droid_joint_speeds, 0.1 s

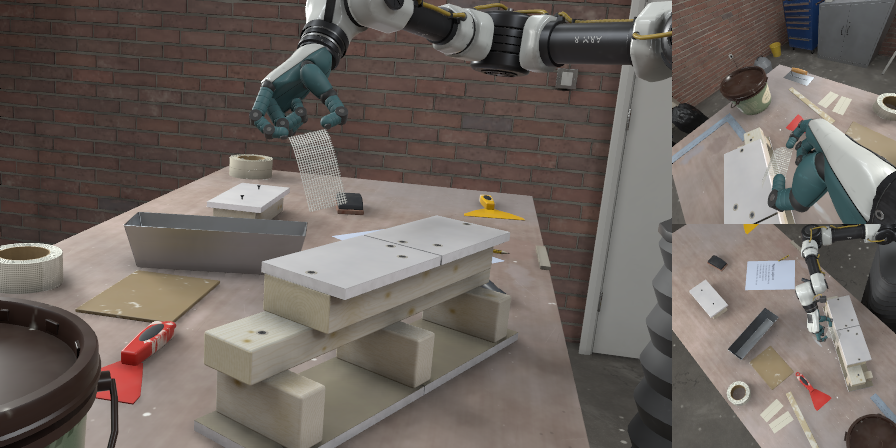R joints 8 86 104 104 -57 49, 467 -412 293, 4 71 -70, 92 -30 -25, 26, tips 17 19 107, 17 76 108, 6 45 63, -10 43 56, -22 42 51. Torso joints 447. Camera 957 383 416, -54 -80 -24, -83 55 6

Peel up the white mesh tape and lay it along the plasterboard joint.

[0.27, -0.31, 0.07, 0.25, -0.13, -0.47, 0.88, 0.000, 0.000, 0.000, 0.000, 0.000, 0.000, 0.000, 0.000, 0.000, 0.000, 0.000, 0.000, 0.000, 0.000, 0.000, 0.000]
